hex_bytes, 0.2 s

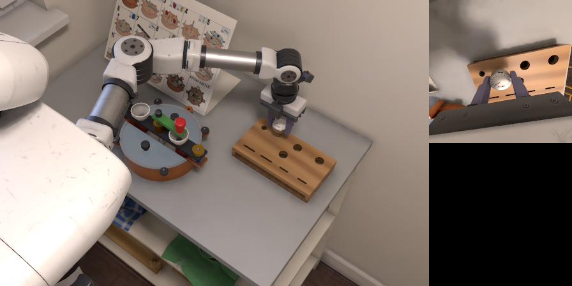R 185 1039 853, 3 100 0, 80 -2 -60, 42. Base. Camera 1949, 0 80 61, 100 -1 0

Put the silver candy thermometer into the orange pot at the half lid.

800800800800800800ACC800800800
